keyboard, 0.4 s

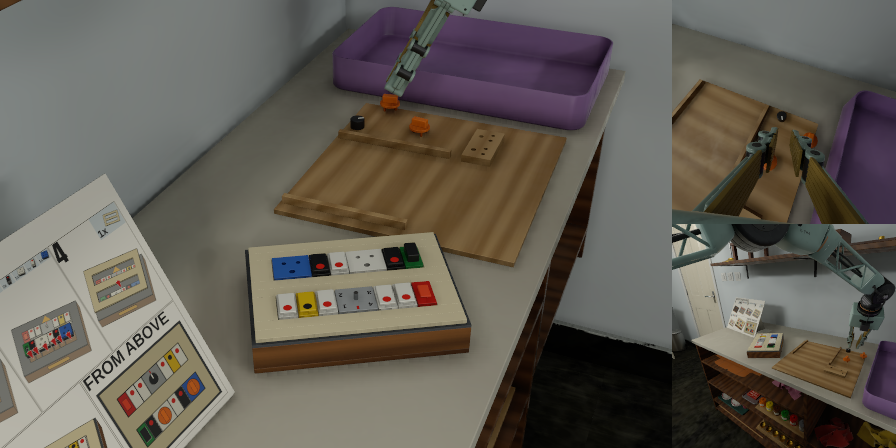R 104 658 1436, -46 89 -3, 12 10 99, 25. Base. Camera 758, -1 56 83, 100 1 0

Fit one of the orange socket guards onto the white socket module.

> a1 f18 w47 i3 e6 l4
